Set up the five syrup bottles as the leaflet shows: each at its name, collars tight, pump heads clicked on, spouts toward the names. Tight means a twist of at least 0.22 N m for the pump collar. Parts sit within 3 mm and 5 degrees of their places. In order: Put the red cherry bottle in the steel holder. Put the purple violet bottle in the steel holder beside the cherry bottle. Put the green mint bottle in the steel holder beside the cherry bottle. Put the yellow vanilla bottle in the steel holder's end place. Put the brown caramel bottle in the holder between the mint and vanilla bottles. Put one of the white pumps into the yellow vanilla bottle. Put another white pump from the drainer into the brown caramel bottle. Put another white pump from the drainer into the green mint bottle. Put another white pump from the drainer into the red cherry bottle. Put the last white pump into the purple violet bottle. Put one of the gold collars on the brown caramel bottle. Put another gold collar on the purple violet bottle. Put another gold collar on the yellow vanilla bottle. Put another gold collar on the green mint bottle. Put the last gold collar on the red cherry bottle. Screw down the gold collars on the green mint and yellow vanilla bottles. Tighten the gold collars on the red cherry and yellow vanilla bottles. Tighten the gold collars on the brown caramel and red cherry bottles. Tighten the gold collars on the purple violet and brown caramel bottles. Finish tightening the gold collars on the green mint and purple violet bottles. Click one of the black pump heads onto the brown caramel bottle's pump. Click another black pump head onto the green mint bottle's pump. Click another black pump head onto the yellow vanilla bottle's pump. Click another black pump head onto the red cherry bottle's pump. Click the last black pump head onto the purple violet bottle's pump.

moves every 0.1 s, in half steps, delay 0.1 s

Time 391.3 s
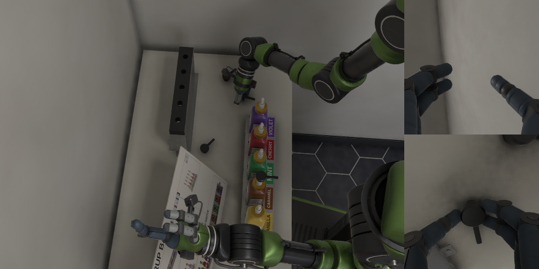C565 R531878465502600505543495590023t500480644i512520646m488519646e589782421 L475702302453412502412547503050t500534646i512467647m488467647e593783297

R502426494500498500500t500518493i500485495
R504398490498500500500m500484494
R505378484498506500500t500521492i500483494m500482493
R505366480496512502500t500523490i500481493m500480492
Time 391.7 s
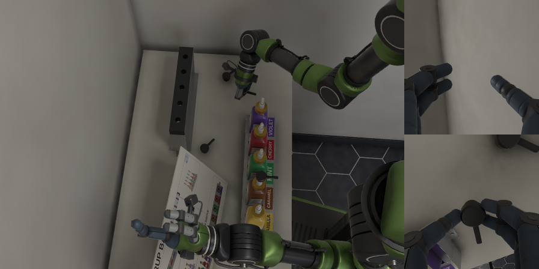C565 R531864464502600504543495590022t500480644i512520646m488519646e594784416 L475702302453412502412547503050t500534646i512467647m488467647e593783297

R507362476496518504500
R507362474498522508500
R509362470499528512500
R508366460499530514500
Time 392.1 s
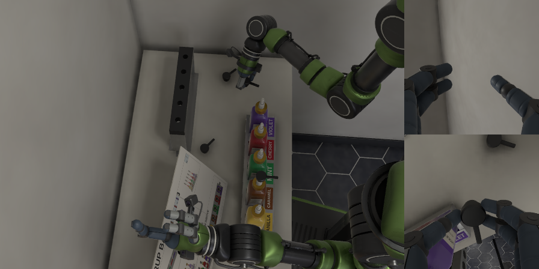C565 R532841460498600503553498584022t500480644i512520646m488519646e600785409 L475702302453412502412547503050t500534646i512467647m488467647e593783297

R506372446499528514500
R503386426497520512500
R500404404
R499432386496498500500
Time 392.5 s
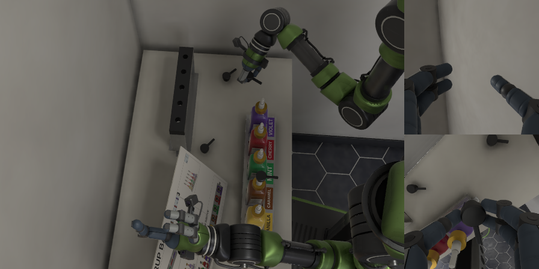C565 R532821449491600504564503577022t500480644i512520646m488519646e608785401 L475702301453412501412547503050t500534646i512467647m488467647e593783297

R498460372496486494500
R498482364497476488500
R498494362497470486500
R504496360499468486500
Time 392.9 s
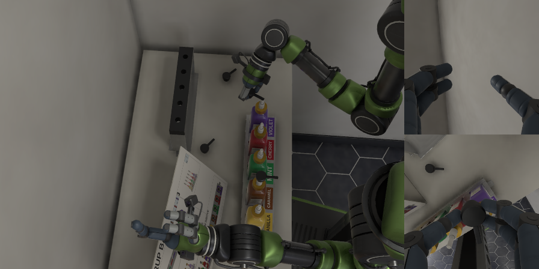C565 R531816427497600502556500583022t500480644i512520646m488519646e614784398 L475702301453412501412547503050t500534646i512467647m488467647e593783297

R510494360501468488500
R518488361502468492500
R526480363504466496500
R534484373502464498500
